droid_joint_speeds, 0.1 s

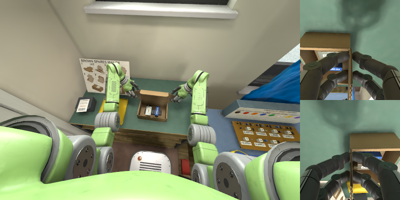R joints 4 -4 65 48 156 137 -46, 536 -122 143, 1 44 -90, -100 3 0, 0, tips 18 -4 146, 18 8 146, -18 7 145, -18 -5 147. L joints 9 2 61 45 152 142 -57, 547 157 144, -2 -44 -90, 100 -3 0, 3, tips 18 10 147, 18 -9 147, -18 -11 147, -18 11 147. Torso joints 703. Base. Head 6 57. Camera 103 7 776, 54 5 -84, 10 -99 0

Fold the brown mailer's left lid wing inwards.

[0.00, 0.00, 0.00, 0.00, 0.00, 0.00, 0.00, 1.00, 0.000, 0.000, 0.000, 0.000, 0.000, 0.000, 0.000, 0.000, 0.000, 0.000, 0.000, 0.000, 0.00, 0.00, 0.00, 0.00, 0.00, 0.00, 0.00, 1.00, 0.000, -0.014, 0.001, 0.000, 0.006, -0.009, 0.000, 0.013, 0.000, 0.000, -0.023, 0.000, 0.000, 0.000, 0.000, 0.00, 0.00, 0.00]
